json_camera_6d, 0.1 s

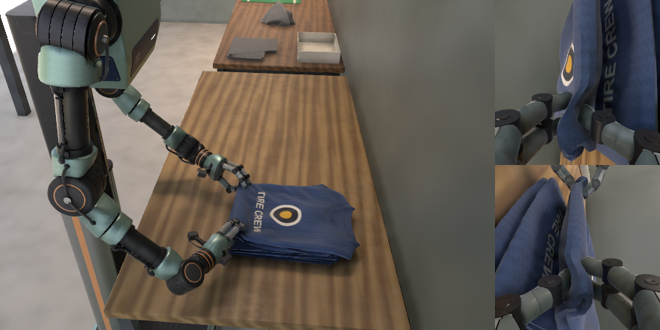R -25 179 1195, 52 -36 78, 25 -81 -53, 2, tips 0 -9 143, 12 11 145, -12 10 145. L -12 66 1354, 79 53 -31, -30 77 56, 1, tips 0 7 142, 12 -11 146, -12 -11 146. Base. Camera 924, 0 -82 -58
{"right": {"position": [-0.025, 0.179, 1.195], "rotation": [-0.820, -0.467, 0.330, 0.246, -0.809, -0.533], "gripper": 0.002, "thumb": [0.000, -0.009, 0.143], "index": [0.012, 0.011, 0.145], "middle": [-0.012, 0.010, 0.145]}, "left": {"position": [-0.012, 0.066, 1.354], "rotation": [-0.541, 0.352, -0.764, -0.297, 0.770, 0.565], "gripper": 0.001, "thumb": [0.000, 0.007, 0.142], "index": [0.012, -0.011, 0.146], "middle": [-0.012, -0.011, 0.146]}, "base": [0.000, 0.000, 0.000]}

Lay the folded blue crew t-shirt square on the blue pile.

{"right": {"position": [-0.032, 0.184, 1.199], "rotation": [-0.822, -0.462, 0.334, 0.239, -0.811, -0.533], "gripper": 0.000, "thumb": [0.000, 0.015, 0.129], "index": [0.012, -0.009, 0.135], "middle": [-0.012, -0.010, 0.135]}, "left": {"position": [-0.019, 0.071, 1.359], "rotation": [-0.541, 0.359, -0.761, -0.290, 0.770, 0.569], "gripper": 0.000, "thumb": [0.000, -0.015, 0.129], "index": [0.012, 0.009, 0.136], "middle": [-0.012, 0.010, 0.135]}, "base": [0.000, 0.000, 0.000]}
